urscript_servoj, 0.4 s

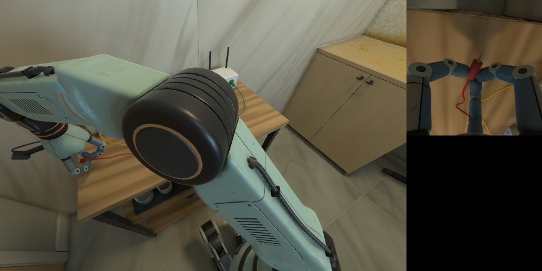R joints -45 26 66 -12 75 69, 454 392 50, 5 1 -100, 92 -38 4, 7, tips 0 -16 132, 7 7 130, -7 7 129. Torso joints 22. Base. Camera 91 177 460, 56 -28 -78, -44 -90 0
servoj([-0.7901, 0.4592, 1.1558, -0.2030, 1.3126, 1.2123])
rq_move(242)
set_thumb([0.000, -0.016, 0.132])
set_index([0.007, 0.007, 0.130])
set_middle([-0.007, 0.007, 0.129])
set_torso([0.022])
set_base([0.000, 0.000, 0.0000])

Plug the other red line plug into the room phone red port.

servoj([-0.7348, 0.3443, 1.2886, -0.2327, 1.1933, 1.4620])
rq_move(255)
set_thumb([0.000, -0.008, 0.128])
set_index([0.004, 0.002, 0.126])
set_middle([-0.004, 0.002, 0.127])
set_base([0.000, 0.000, -0.0001])
